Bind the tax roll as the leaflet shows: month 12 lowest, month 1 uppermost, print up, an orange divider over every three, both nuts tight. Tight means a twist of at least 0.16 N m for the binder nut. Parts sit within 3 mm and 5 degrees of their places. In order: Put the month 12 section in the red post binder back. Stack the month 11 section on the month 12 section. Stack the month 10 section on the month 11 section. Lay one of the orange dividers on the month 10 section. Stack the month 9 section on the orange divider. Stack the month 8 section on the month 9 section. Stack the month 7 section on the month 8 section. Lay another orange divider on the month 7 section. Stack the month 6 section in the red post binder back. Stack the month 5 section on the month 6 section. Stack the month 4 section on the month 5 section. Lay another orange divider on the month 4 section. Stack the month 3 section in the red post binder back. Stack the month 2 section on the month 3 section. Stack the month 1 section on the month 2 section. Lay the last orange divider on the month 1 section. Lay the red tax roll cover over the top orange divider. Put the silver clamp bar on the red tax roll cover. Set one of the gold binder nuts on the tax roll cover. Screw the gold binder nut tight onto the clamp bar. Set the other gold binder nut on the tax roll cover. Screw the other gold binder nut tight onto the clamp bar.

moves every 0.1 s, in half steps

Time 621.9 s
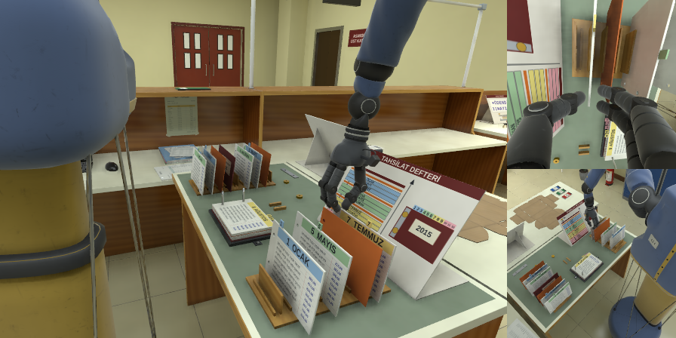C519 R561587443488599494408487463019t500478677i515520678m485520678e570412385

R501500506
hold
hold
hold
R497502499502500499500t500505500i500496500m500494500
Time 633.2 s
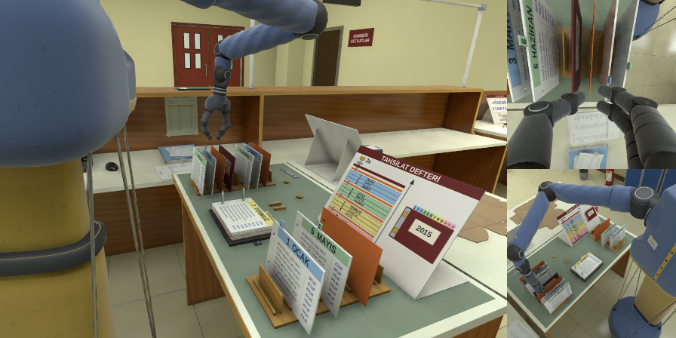C519 R459580594487599493408486464019t500479677i515520678m485520678e541464526

R488550508
R496542493
R499524489
hold
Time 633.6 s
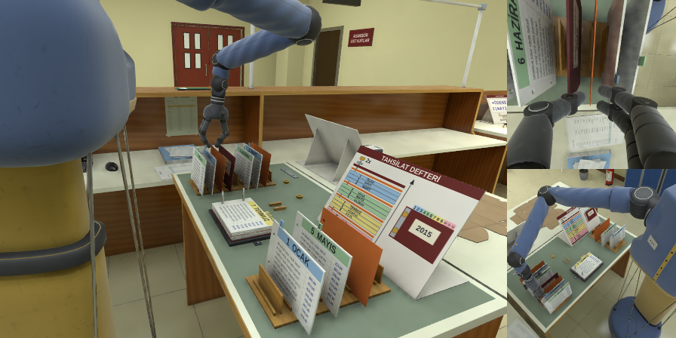C519 R457589595488599493408487464019t500479677i515520678m485520678e539468528

hold
hold
R498502496502500499500t500504500i500496500m500496500
R500506496503498501500t500505500i500495500m500495500
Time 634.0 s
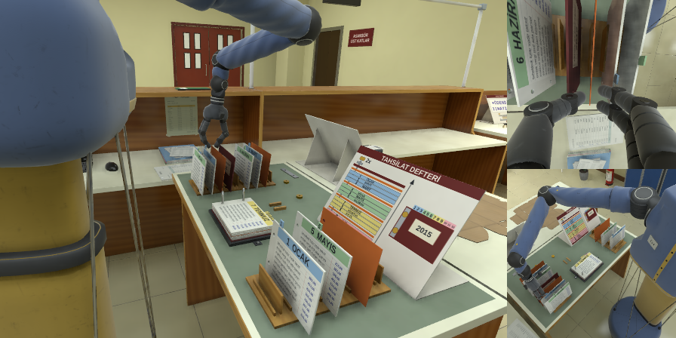C519 R457589595488599494408487464017t500480677i515519678m485520678e539469527

R499510494t500505500i500495500m500495500
R499508494t500505500i500495500m500495500
R499506494t500505500i500495500m500495500
R498502496t500505500i500495500m500495500
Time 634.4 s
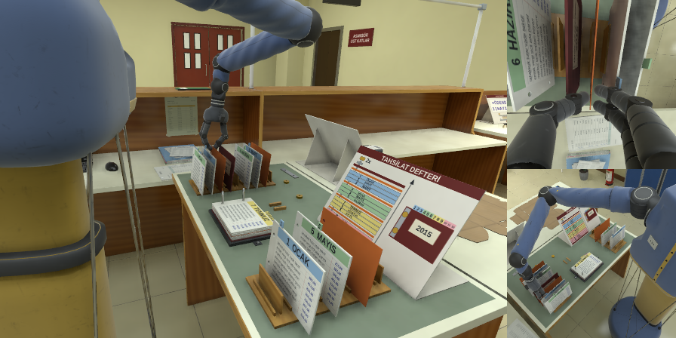C519 R457592594488599495408487463004t500486677i515513678m485513678e539470527

Rt500505500i500495500m500495500
Rt500502500i500498500m500498500
Rt500508496i500494497m500494497
Rt500517491i500487494m500487494
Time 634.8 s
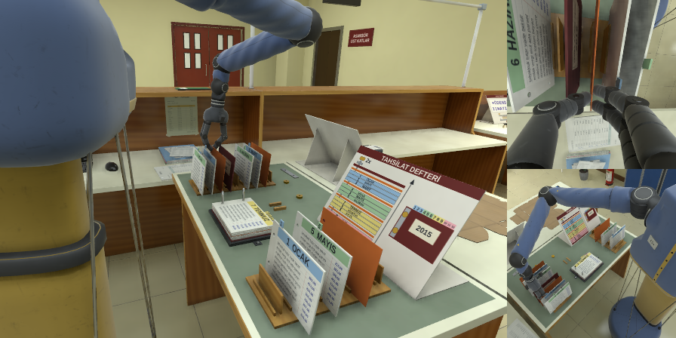C519 R457592594488599495408487463000t500489677i515510678m485510678e539470527

Rt500523487i500482491m500482491
hold
R501478497t500522488i500481491m500482491
R505454497
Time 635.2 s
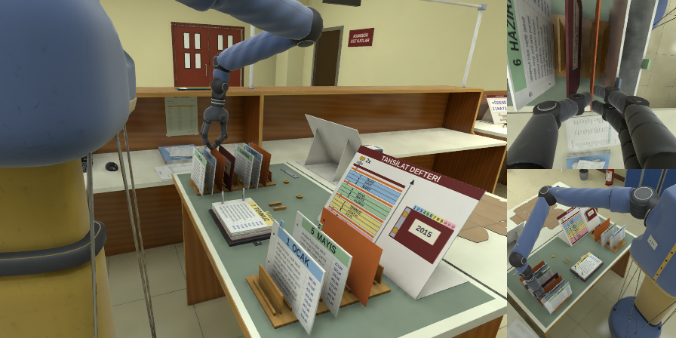C519 R458590594488599495408487463000t500491676i515509677m485509677e540470526

R512428492m500482492
R520412481e529458477
R525402465499500503500e539454465
R531402449
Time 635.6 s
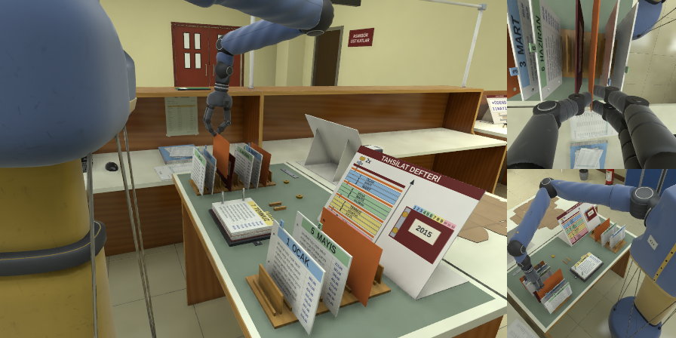C519 R462572590486599496408486463000t500491676i515509677m485509677e546461521

R535402440496500502500
R535404439496498502500
R537406435495498504500
R538410432495500507500e550466433
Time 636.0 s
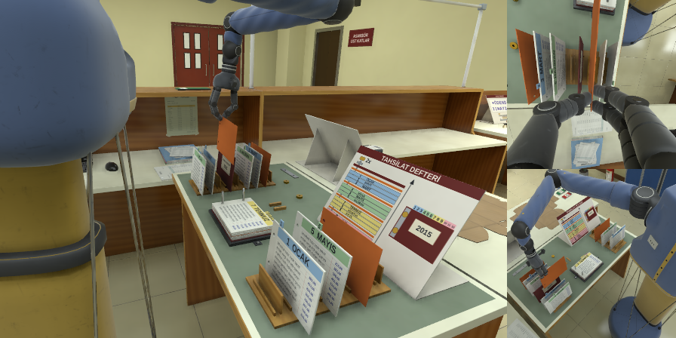C519 R470553577484599495409483463000t500491676i515509677m485509677e557454508

R544436421490500516500e556462410
R547464410486500527500e562478390
R551488404484500535500e563500378
R552500401483500537500e556508377
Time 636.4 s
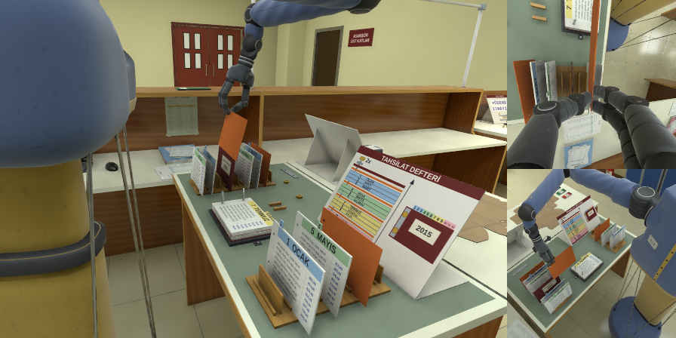C519 R480546559466593487414464465000t500491676i515509677m485509677e569449486

R549510405483498537500
R546518408484498539500
R542530417484500539500
R542542422482500540500
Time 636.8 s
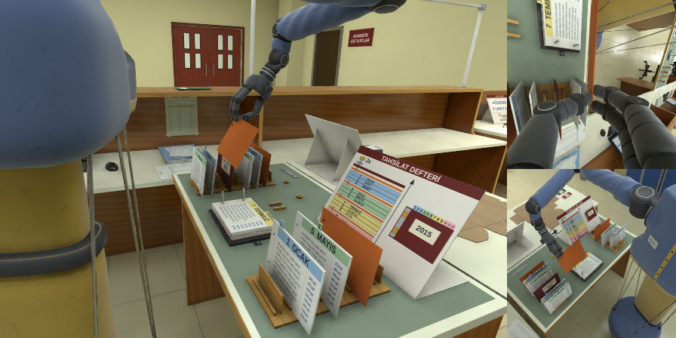C519 R489551541442579477427438470000t500491676i515509677m485509678e577451464

R538556428483500537500
R536566433483500537500
R535572439485500538500
R532576442485500538500
